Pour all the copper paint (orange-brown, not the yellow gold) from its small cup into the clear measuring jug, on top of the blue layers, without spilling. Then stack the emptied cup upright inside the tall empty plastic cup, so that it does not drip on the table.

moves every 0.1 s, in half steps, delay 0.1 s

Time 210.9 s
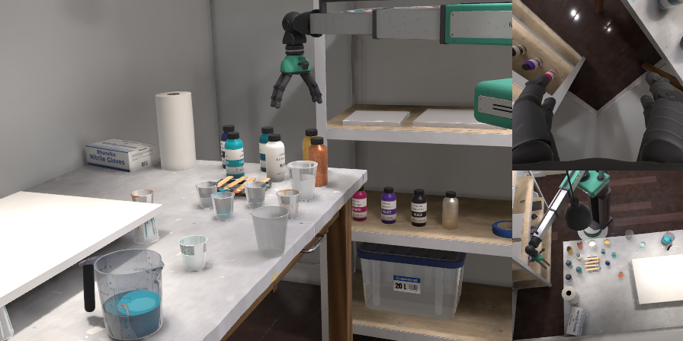C515 R529583776500600500407500463126t518426647i518574647m482574647r482426647e544522757

hold
R494500496501502502500
R486500491503504503500t500501500i500499500m500499500r500501500
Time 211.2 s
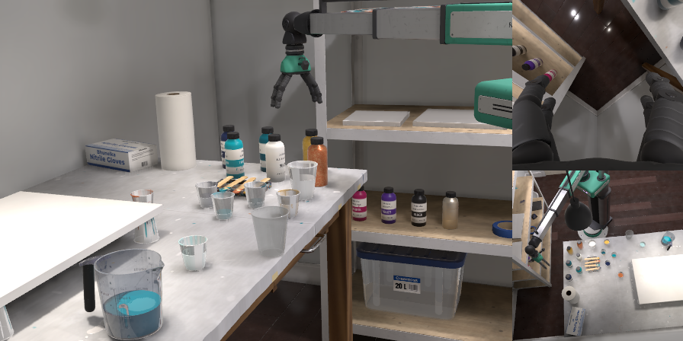C515 R528583776499600500407500464126t518426647i518574647m482574647r482426647e544522757

R469500482507510506500t500503501i500495502m500495502r500505502
R451498474511516511500t500509503i500486504m500486504r500514504
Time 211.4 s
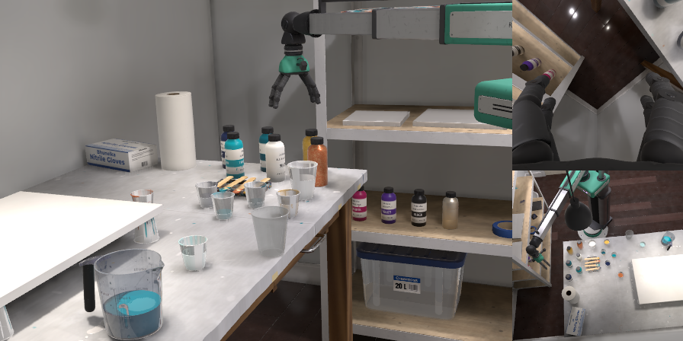C515 R526583775498600502406499465126t518427647i518573647m482573647r482427647e544522756

R433496459515522516500t500503501i500496501m500496501r500504501
R414492445517530521500t500513503i500481504m500481504r500519504
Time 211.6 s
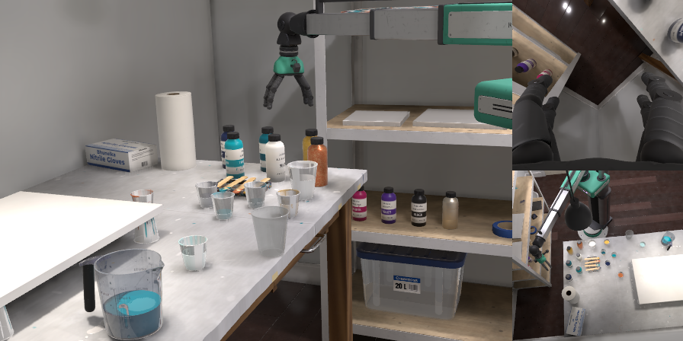C515 R520583772494600507404496472118t518432649i518566649m482566649r482434649e541522751

R407488437516534526500t500499498i500504497m500504497r500496497
R406486433513536529500t500498499i500502499m500502499r500498499
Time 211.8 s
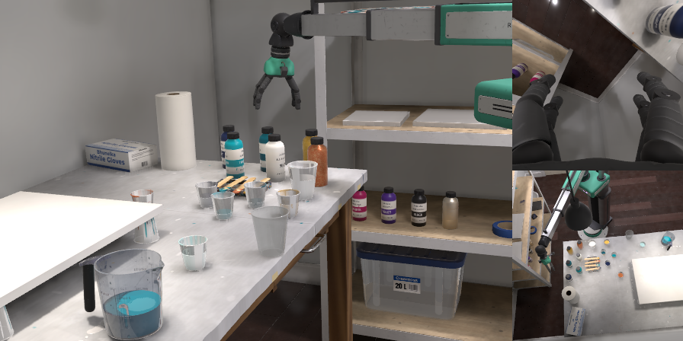C515 R509582765486598515402489484107t518437650i518559651m482559651r482441651e537522741

R409482430510538532500t500507500i500489500m500489500r500511500
R412478427509538533500t500502499i500502498m500502498r500498498
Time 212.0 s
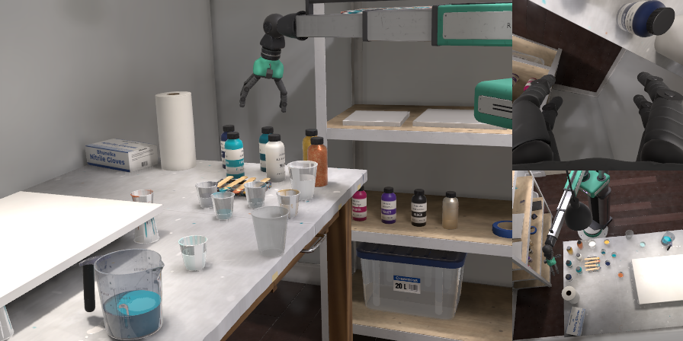C515 R496580756476594523403475501111t518435648i518561649m482561649r482439649e530522725

R415476425507538534500t500502498i500503497m500503497r500497497
R420474426504538537500t500500498i500505498m500505498r500495498
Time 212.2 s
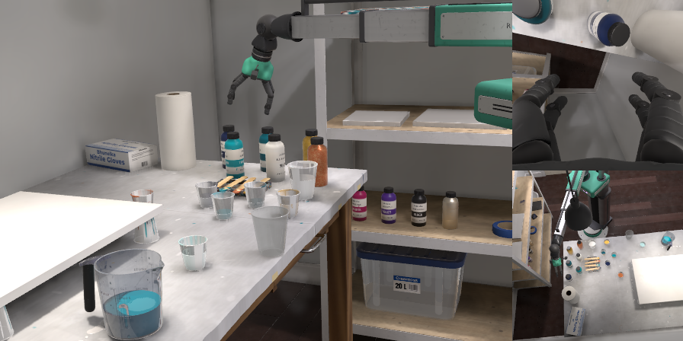C515 R489578750470591529407466511104t518439648i518558649m482558649r482442649e528522720

R426472426502538538500t500512500i500485501m500485501r500515501
R430470424499538537500t500504500i500496500m500496500r500504500
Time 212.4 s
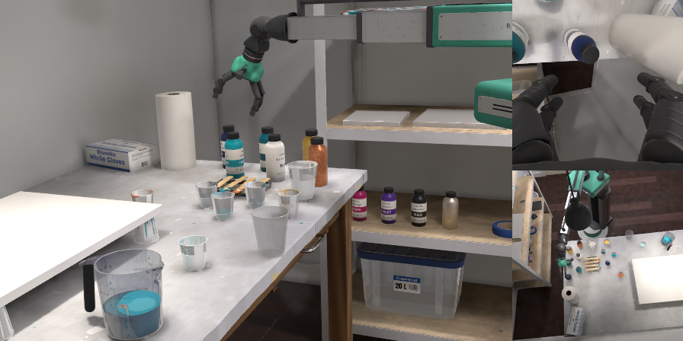C515 R480574742462586535415453524107t518439647i518562647m482562647r482438647e524522709

R434468423497536537500t500512501i500483501m500483501r500517501
R440466422496536540500t500496499i500505498m500505498r500495498
